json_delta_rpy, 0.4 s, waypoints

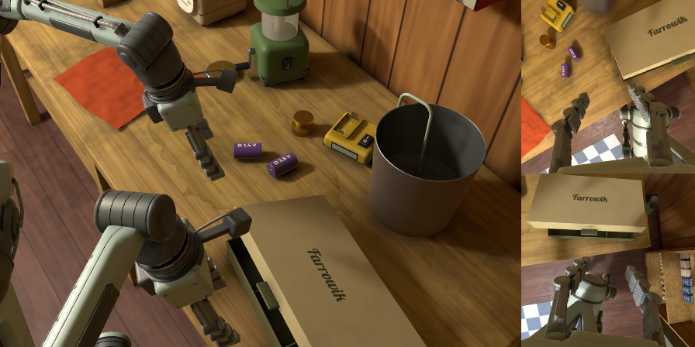R 455 -28 255, 29 6 -95, 14 -99 -2, 70. L 457 255 250, 28 7 -96, 15 -99 -3, 76. Camera 466 -399 949, 7 65 -76, 99 -12 0

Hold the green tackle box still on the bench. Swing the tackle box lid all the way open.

{"right": {"position": {"x": 41.2, "y": 13.7, "z": -81.6}, "rotation": {"roll": 1.5, "pitch": -14.6, "yaw": 6.4}, "grip": 0.00}, "left": {"position": {"x": -11.4, "y": -34.8, "z": -84.7}, "rotation": {"roll": 1.0, "pitch": -12.8, "yaw": 6.3}, "grip": 0.21}}
